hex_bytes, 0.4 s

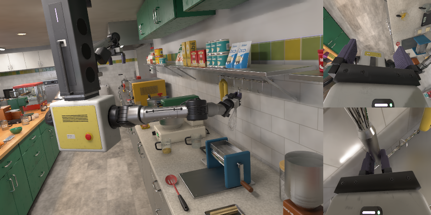R 447 297 1464, 72 -29 64, -69 -20 69, 20. L -326 16 1751, 0 100 0, 96 0 -30, 94. Base. Camera 1588, -2 21 98, 99 11 0

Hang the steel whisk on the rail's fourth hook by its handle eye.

80C79382F6D5770662FFF800800800800800800000800800800
